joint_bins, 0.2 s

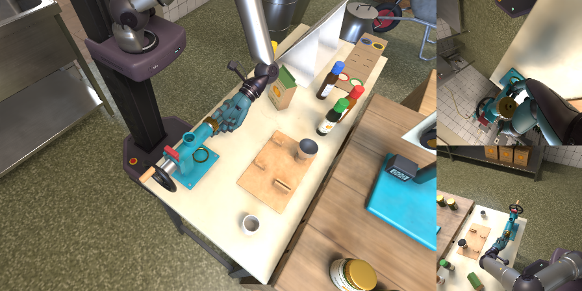R joints -41 60 -39 97 -28 62 -56, 457 -119 124, -10 -97 20, -14 -19 -97, 57, tips 15 11 124, 24 82 125, 7 82 125, -10 40 66, -22 40 59. Torso joints 708. Base. Camera 677 -454 649, -26 46 -85, 83 55 4

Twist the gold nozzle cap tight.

142 119 149 128 108 136 142 151 128 128 128 128 128 128 128 128 128 128 128 128 128 128 128 128 128 128 128
